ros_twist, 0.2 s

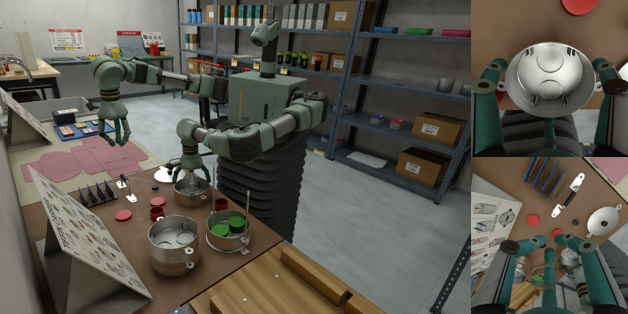R 538 -293 1110, 0 0 -100, -98 19 0, 16, tips 0 -16 146, 15 9 147, -14 8 146. L 350 -125 905, 0 0 -100, 26 -97 0, 142, tips 0 80 147, 69 -40 147, -69 -40 147. Base. Camera 1037 555 1499, -74 -51 -43, -58 81 4

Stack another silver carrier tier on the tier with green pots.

right_twist: {linear: {x: 0.000, y: 0.000, z: 0.000}, angular: {x: 0.00, y: 0.00, z: 0.00}}
right_gripper: {position: 0.016}
right_thumb: {thumb_x: 0.000, thumb_y: 0.000, thumb_z: 0.000}
right_index: {index_x: 0.000, index_y: 0.000, index_z: 0.000}
right_middle: {middle_x: 0.000, middle_y: 0.000, middle_z: 0.000}
left_twist: {linear: {x: 0.000, y: 0.000, z: 0.000}, angular: {x: 0.00, y: 0.00, z: 0.00}}
left_gripper: {position: 0.121}
left_thumb: {thumb_x: 0.000, thumb_y: -0.022, thumb_z: 0.000}
left_index: {index_x: -0.004, index_y: 0.005, index_z: 0.002}
left_middle: {middle_x: 0.000, middle_y: 0.004, middle_z: 0.001}
cmd_vel: {linear: {x: 0.000, y: 0.000}, angular: {z: 0.00}}
